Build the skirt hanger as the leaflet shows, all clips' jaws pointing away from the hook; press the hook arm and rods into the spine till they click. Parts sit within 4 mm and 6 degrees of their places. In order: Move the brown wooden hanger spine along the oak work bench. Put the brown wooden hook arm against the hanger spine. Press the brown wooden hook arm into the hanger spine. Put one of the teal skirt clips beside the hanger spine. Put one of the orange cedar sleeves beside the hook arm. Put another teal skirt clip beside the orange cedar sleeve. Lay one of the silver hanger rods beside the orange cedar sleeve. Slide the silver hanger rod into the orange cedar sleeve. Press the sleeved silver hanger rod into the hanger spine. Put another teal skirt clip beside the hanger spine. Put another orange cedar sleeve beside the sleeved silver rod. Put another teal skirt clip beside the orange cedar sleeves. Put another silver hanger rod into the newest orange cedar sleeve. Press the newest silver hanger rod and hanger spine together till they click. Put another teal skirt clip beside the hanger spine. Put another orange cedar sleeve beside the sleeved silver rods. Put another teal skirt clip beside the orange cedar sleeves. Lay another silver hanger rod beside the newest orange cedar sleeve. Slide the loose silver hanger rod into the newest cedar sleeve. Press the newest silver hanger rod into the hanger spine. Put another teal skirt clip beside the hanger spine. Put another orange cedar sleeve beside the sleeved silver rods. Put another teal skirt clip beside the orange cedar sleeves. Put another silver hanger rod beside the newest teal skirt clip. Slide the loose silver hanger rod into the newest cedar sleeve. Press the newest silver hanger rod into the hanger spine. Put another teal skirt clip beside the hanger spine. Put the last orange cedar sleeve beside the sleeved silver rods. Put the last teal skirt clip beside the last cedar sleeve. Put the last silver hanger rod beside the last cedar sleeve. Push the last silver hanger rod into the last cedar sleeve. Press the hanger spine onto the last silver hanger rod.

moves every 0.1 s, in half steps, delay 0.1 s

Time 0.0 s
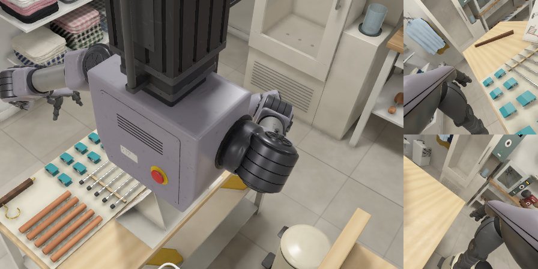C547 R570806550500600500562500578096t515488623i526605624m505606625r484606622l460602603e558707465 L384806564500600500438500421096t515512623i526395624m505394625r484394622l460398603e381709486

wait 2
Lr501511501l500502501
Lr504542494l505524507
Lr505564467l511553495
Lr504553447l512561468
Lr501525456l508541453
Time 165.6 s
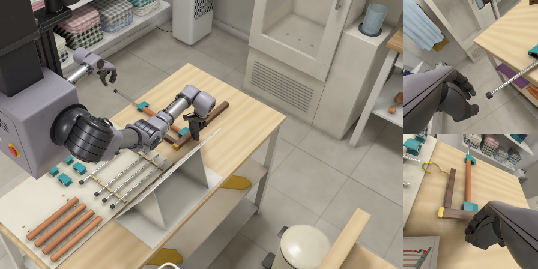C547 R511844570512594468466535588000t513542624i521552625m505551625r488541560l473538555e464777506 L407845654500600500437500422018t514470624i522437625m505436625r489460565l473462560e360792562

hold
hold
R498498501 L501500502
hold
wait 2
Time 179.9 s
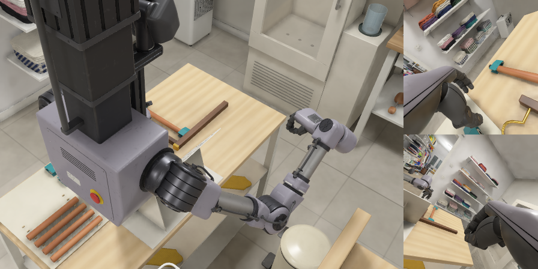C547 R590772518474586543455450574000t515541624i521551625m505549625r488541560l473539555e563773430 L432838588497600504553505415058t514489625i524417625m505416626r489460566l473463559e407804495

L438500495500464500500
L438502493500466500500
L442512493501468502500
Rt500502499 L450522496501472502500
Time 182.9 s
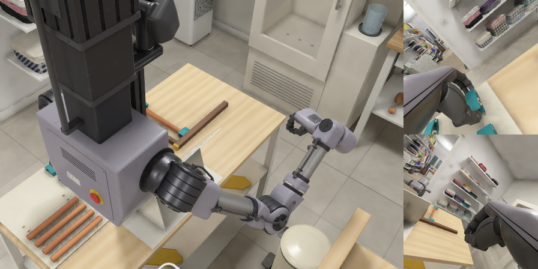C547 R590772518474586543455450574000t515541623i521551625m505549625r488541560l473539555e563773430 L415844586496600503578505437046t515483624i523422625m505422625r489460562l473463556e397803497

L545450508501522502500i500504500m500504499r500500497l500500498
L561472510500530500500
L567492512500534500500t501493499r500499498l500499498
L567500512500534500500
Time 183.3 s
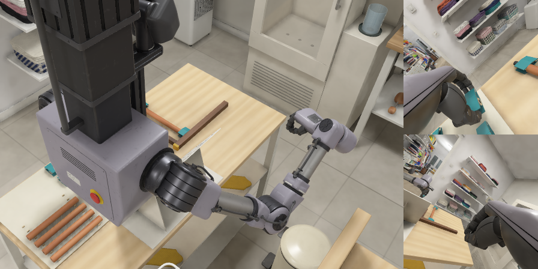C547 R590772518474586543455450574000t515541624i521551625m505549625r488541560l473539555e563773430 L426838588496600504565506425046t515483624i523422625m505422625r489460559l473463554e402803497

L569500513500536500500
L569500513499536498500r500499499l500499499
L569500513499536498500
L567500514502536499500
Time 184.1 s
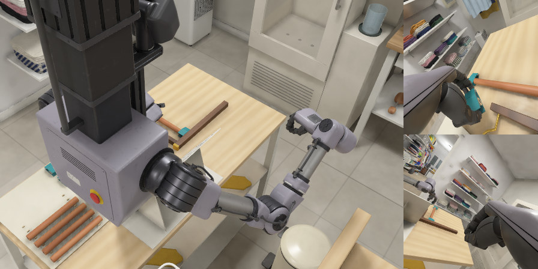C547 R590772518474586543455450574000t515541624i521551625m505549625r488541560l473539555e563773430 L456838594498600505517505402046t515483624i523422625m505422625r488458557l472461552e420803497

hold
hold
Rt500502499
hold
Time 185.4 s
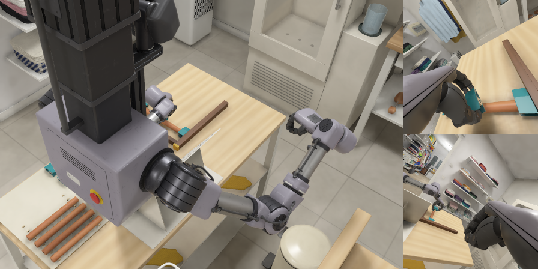C547 R590772518474586543455450574000t515541624i521551625m505549625r488541560l473539555e563773430 L480838599502600506474506404046t515483624i523422625m505422625r488458557l472461552e432800503

L565498513501534497500
Rt500503499 L565500513501534497500
L560510513499532498500
L558526512499530498500
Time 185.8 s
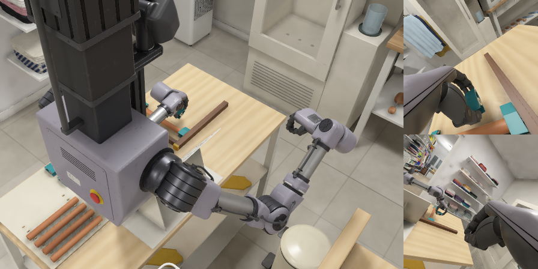C547 R590772518474586543455450574000t515541624i521551625m505549625r488541560l473539555e563773430 L494838602505600506450507413046t515483624i523422625m505422625r488458557l472461552e439795509

L536548508501518497500
L514564502501508497500
Rt500502499 L501546497
hold
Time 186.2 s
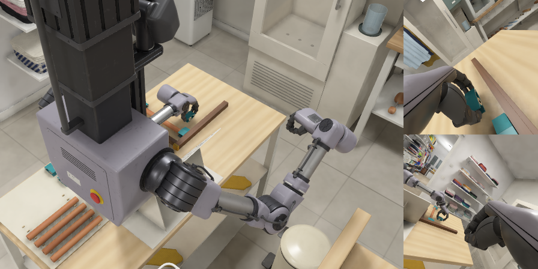C547 R590772518474586543455450574000t515541624i521551625m505549625r488541560l473539555e563773430 L503847604506600505438508422046t515483624i523422625m505422625r488458557l472461552e443791515

L500502500
hold
hold
hold
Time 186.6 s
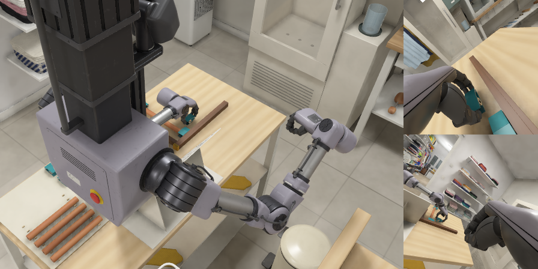C547 R590772518474586543455450574000t515541624i521551625m505549625r488541560l473539555e563773430 L503849604507600505438508422046t515483624i523422625m505422625r488458557l472461552e443791515

Rt501503499 L498510501501500497500
L498520501
L498520501501502497500
L501514502
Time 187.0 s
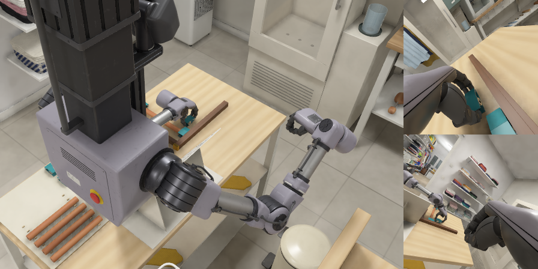C547 R590772518474586543455450574000t515541623i521551625m505549625r488541560l473539555e563773430 L503852604508600505438509422046t515483624i523422625m505422625r488458557l472461552e443791515

L500508500
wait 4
Lt500497500i500502500m500502500
Lt500501500i500501500m500501500
Li500499500m500499500
Lt500501500
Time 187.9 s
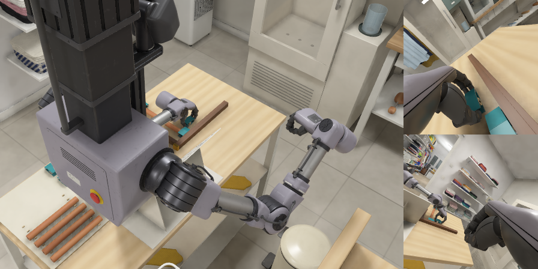C547 R590772518474586543455450574000t515541623i521551625m505549625r488541560l473539555e563773430 L503853604509599505437510423047t515483624i523422626m505422626r488458557l472461552e443791515

Lt500501500i500499500m500499500
Rt500503499 Lt500502500i500498500m500499500
Lt500506500i500496500m500496500
Lt500507500
Lt500507500
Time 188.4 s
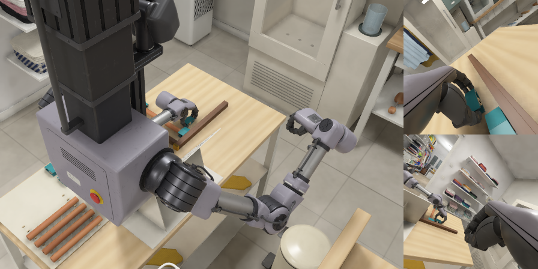C547 R590772518474586543455450574000t515541623i521551625m505549625r488541560l473539555e563773430 L503853604509599505437510423050t515484624i524419626m505419625r488458557l472461552e443791515

hold
hold
Lt500504501
L497490499
L495466498
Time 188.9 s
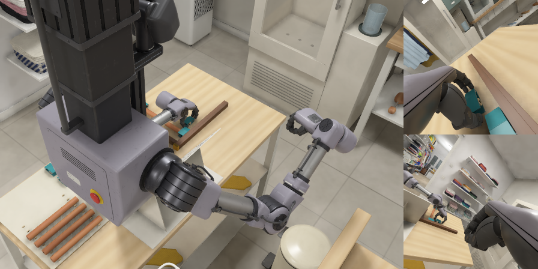C547 R590772518474586543455450574000t515541623i521551625m505549625r488541560l473539555e563773430 L503853604509599505437510423057t515489624i524417626m505417625r488458557l472461552e443791515

L491440495500498500500t500499500r500501503l500501502
L483426492500494500500t500497500r500501505l500501504
L465438481498486501500r500501506l500501505
L442468467496476502500r500501505l500501505
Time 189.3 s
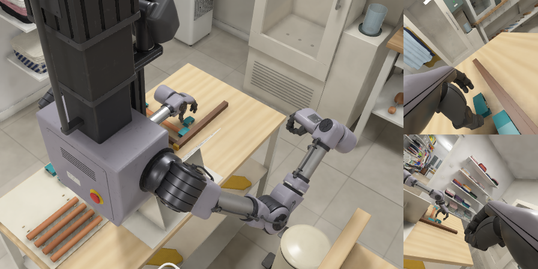C547 R590772518474586543455450574000t515541623i521551625m505549625r488541560l473539555e563773430 L501842603509599506439510421059t515491624i524417626m505417625r489459560l473462554e440794512

L424490457496470502500r500500504
L421500456496468502500
L420500457496466502500l500500501
L420500457497466503500
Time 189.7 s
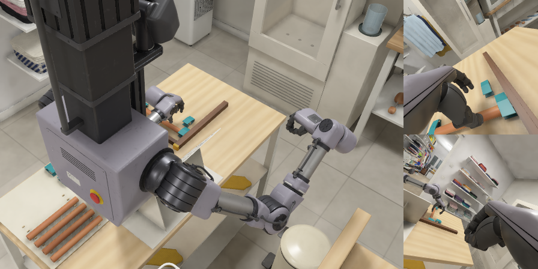C547 R590772518474586543455450574000t515541623i521551625m505549625r488541560l473539555e563773430 L483838593507600505460507409058t515490625i524417626m505417625r489460566l473463559e429802497

L422502458497468503500
L422502458496468502500
L438500469496476502500
L469500485
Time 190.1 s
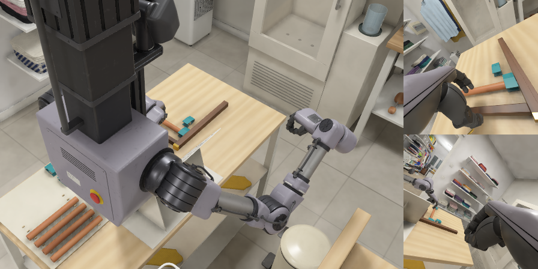C547 R590772518474586543455450574000t515541623i521551625m505549625r488541560l473539555e563773430 L466838584504600504482505402058t515490625i524417626m505417625r489460566l473463559e420804487

hold
hold
hold
L499500498500498500500 B498498503
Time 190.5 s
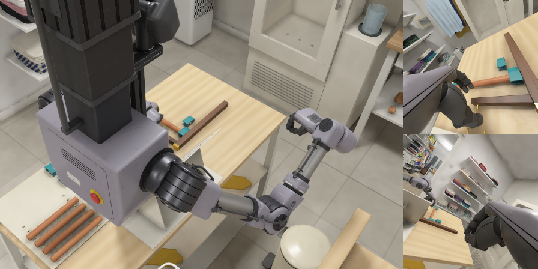C547 R590772518474586543455450574000t515541623i521551625m505549625r488541560l473539555e563773430 L464838583504600504484504401058t515490625i524417626m505417625r489460566l473463559e420805487

B491493513
B481486528
B471478542
B464471553
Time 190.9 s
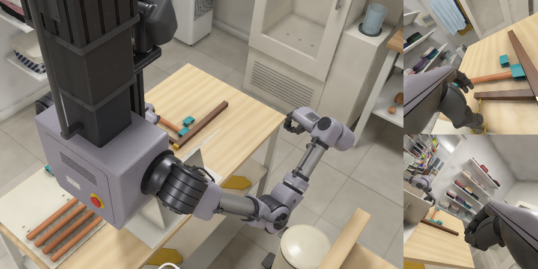C547 R587772519472586542452450572000t515541623i521551625m505549625r488541560l473539555e563773429 L458837579504600504489504401058t515490625i524417626m505417625r489460566l473463559e418804480

B457466562
B454463567
B453461570
B453460572
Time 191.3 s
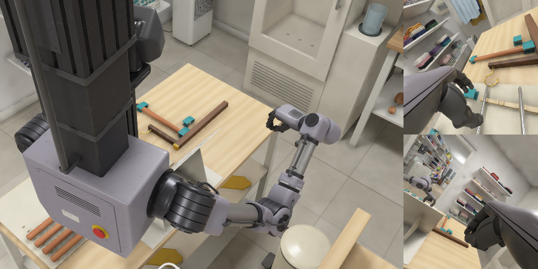C547 R571772519465587536439450562000t515541623i521551625m505549625r488541560l473539555e563773428 L433838554503600504508504400058t515490625i524417626m505417625r489460566l473463559e411805451

B455463568
B459467561
B466472552
B474480539
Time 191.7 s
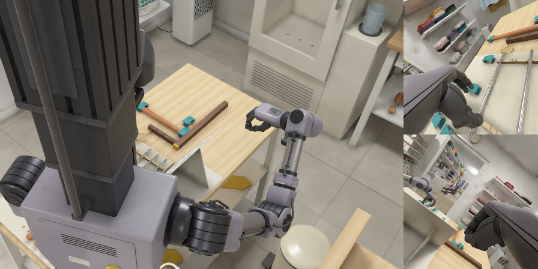C547 R551772516458587527427450546000t515541623i521551625m505549625r488541560l473539555e565773426 L409838519502600505530504405058t515490625i524417626m505417625r489460566l473463559e412805411

B482486526
B492494512
hold
hold
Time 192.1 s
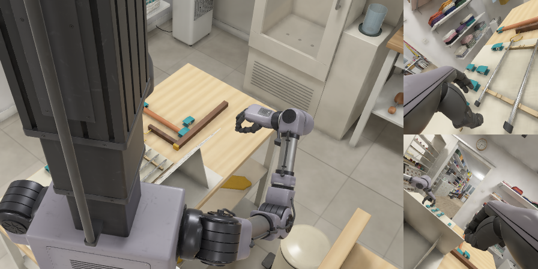C547 R546772515456587524424450541000t515541623i521551625m505549625r488541560l473539555e565773425 L404838508502600505536504407058t515490625i524417626m505417625r489460566l473463559e413805403

hold
hold
hold
hold
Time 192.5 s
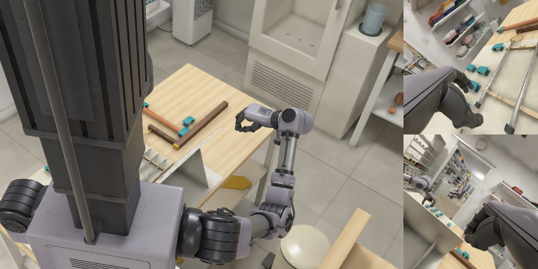C547 R546772516456586524424450541000t515541623i521551625m505549625r488541560l473539555e565773425 L404838509501600505536504407058t515490625i524417626m505417625r489460566l473463559e413805404

L478500464498484500500i500501500m500501500
L455500425496470500500t500496500i500504500m500505500
L447502410496466500500t500492500i499508500m500508500
L449500412496464500500t500489500i499510500m500510500
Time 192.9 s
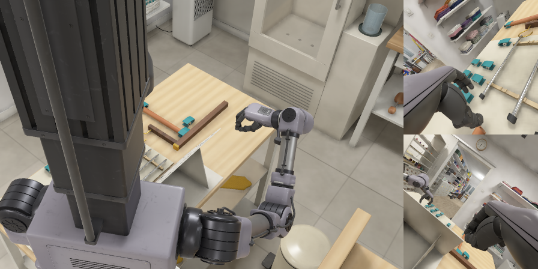C547 R546772515456586524424450541000t515541623i521551625m505549625r488541560l473539555e565773425 L398838499501600504549503413054t515488625i524419626m505419625r489460566l473463559e410805393

L449500412496462502500t500489500i499511500m500511500
L446502414496464502500t500495500i499505500m500505500
L450514419496466500500t500497500i500504500m500504500
L457522429496470500500
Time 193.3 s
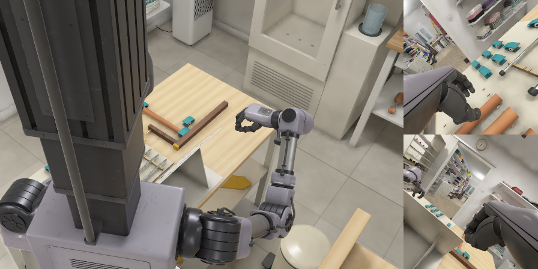C547 R546772516456586524424450541000t515541623i521551625m505549625r488541560l473539555e565773425 L388838482500600502569501428033t515477625i523430626m505430625r489460566l473463559e405804382

L476516459498484502500t500495499i500504499m500504499r500500499l500500499
Lt500498500i500501500m500501500r500501500l500499500
Lt500496499i500502499m500502499l500500499
Lt500501500i500499500m500499500r500500501l500500501
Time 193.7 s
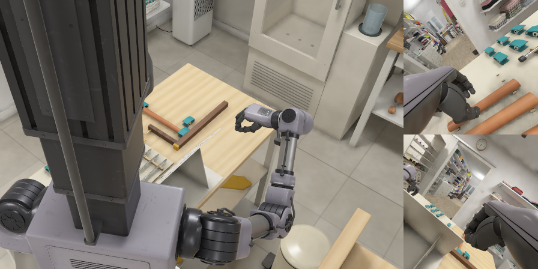C547 R546772515456586524424450541000t515541623i521551625m505549625r488541560l473539555e565773425 L382841472500600501578500438027t515474624i522432625m505433625r489460565l473462559e401803375

hold
hold
L500500500
hold
L500504500
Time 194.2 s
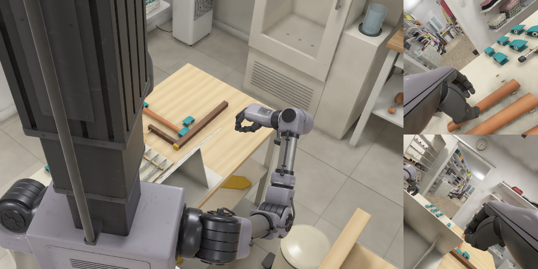C547 R546772516456586524424450541000t515541623i521551625m505549625r488541560l473539555e565773425 L382841472500600500578500438028t515475624i522432625m505432625r489460566l473462560e401803375

L500522500498498500500
L500540498498498498500
L500548498
L500544498
